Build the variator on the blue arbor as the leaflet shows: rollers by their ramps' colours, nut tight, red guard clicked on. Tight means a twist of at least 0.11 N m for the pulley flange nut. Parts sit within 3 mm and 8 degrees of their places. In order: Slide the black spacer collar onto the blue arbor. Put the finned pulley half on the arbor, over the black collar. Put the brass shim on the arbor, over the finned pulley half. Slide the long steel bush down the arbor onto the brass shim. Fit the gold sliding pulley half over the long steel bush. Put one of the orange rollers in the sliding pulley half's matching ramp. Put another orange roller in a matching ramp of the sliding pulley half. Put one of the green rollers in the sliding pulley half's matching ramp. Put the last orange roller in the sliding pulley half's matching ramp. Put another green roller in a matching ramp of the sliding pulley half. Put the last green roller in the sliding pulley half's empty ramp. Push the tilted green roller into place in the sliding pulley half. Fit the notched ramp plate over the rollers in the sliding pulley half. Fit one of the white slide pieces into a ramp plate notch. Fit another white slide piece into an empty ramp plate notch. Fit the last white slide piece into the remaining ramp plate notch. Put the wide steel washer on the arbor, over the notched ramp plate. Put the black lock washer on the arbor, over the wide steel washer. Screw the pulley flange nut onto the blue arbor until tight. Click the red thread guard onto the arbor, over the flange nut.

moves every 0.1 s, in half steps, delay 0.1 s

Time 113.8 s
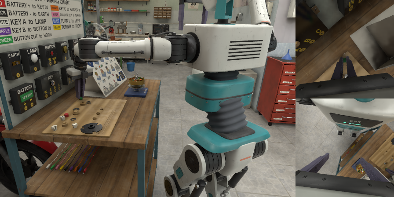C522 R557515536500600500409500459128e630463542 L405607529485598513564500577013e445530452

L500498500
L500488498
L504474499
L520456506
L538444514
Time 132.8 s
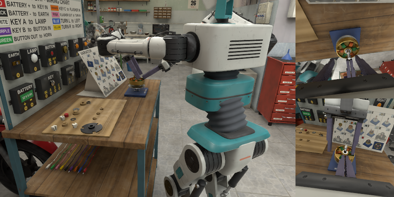C522 R494587564418557510512500599004e600494562 L489584560547588495511500599085e454531488

L488508501499500504500
L486510501499500504500
L486510501501500504500
L490512500501500504500
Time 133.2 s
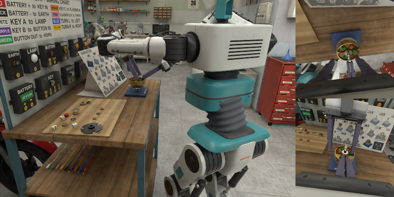C522 R494587564418557510512500599004e600494562 L486586560545589495511500599085e455531489

L496510501
L502508502
L504504499
L504502499
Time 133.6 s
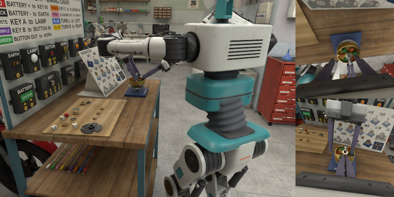C522 R494587564418557510512500599004e600494562 L486588560544590495511500599085e455532488

L502502500
L502504500
L502504500
L502502500
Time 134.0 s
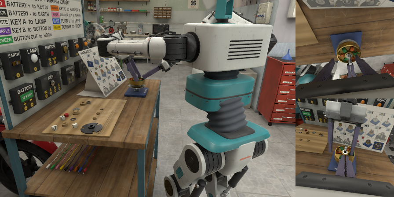C522 R494587564418557510512500599004e600494562 L486588560544590495511500599085e455532488

L502502500
hold
L500498500
L502490500
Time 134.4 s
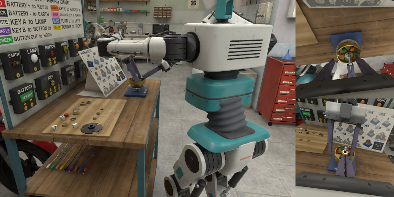C522 R494587564418557510512500599004e600494562 L487589560544590495511500599085e454532488

L502482500
L500486500
L500494500
hold
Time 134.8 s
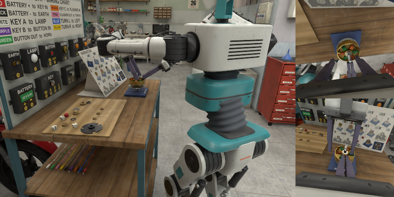C522 R494587564418557510512500599004e600494562 L487586560544590495511500599085e454531488

hold
R500500500500500500510 L500486502
L500472500e498480502
L500452498
L497440495
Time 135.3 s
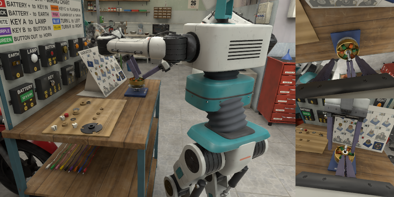C522 R494587564418557510512500599005e600494562 L487583560544590495511500599085e454529488

L491444477
R502500500 L484462456500500500460
R510494498 L478484439500500500460
R522484497 L473502426500500502460
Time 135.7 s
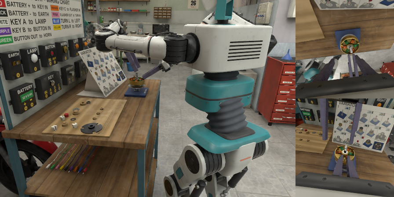C522 R494587564418557510512500599014e601494562 L485572555544590495511500599085e452525484

R536474496 L468516413499500506500
R546466496 L462522406500500508500
R549464497 L461524402500500510474
R549464497500498498500 L459526401498500511500
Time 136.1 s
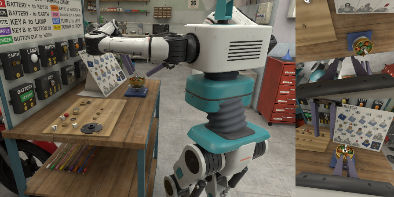C522 R501582563418557510512500599014e607488561 L478574537540592497510499599045e446527465

R549464497500496492500 L459526401499500513500
R549464497499494486500 L459526401499502515500
R551462497499490478500 L459524401499502515500
R555460500498488472500 L459524403499500515500
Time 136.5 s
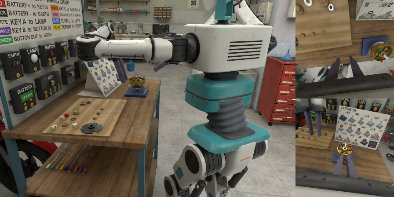C522 R512574562421561508509500600014e618479558 L469580515531595497511499599038e445528442

R553460500499486469500 L459524403499500515500
R551462501499486469500 L459524401499500515500
R549464501501486467500 L459526401501500514500
R549464501501486467500 L461526402501500514500e550502404
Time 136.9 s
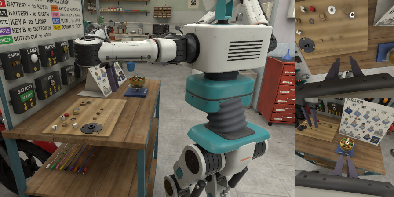C522 R524565562436577500499500600014e626469549 L459585493520598498510500599038e451528420

R551462501501486467500e514484482 L459524403499500515500e558504413
R554460502503486469500e518494496 L459524403499500515500e564502420
R555458506504486470500e521500501 L462524404499500513500e567498425
R552458504504488472500e520506508 L463522408500500510500e567498435
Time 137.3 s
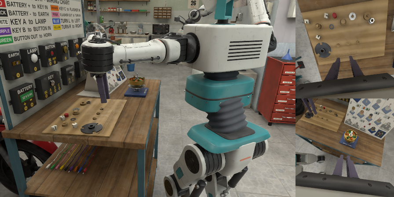C522 R535556562456590495488500599014e630465544 L450591472509600500510499599038e464528399

R540466503504492481500e519508510 L467522419500500508500e558498450
R527478502502496489500e515508511 L472524431499500506500e549498462
R515490501501498494500e508506508 L476532442e537500473
Re501502504 L481538451498500502500
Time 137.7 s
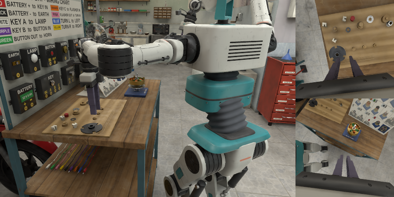C522 R544549563470595495482500598014e635466545 L443596454503600500511499599038e477528388

L487536470
L495530489
L500518498
hold
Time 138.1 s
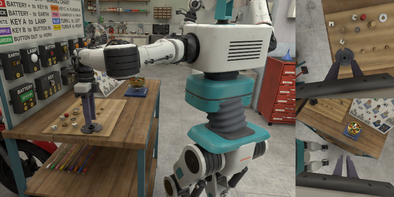C522 R545549563471596495482500598014e635466546 L440605447502600500511500599038e481528385

hold
hold
L500504500
L502508500
L502516500500500502500
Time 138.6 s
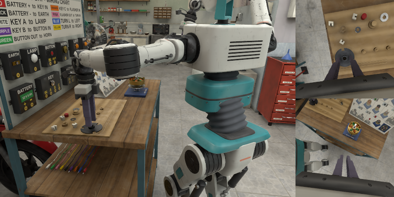C522 R545549563471596495482500598014e635466546 L440605447502600500511500599038e481528385

L500522500
L500518500
L500512502
L500506500
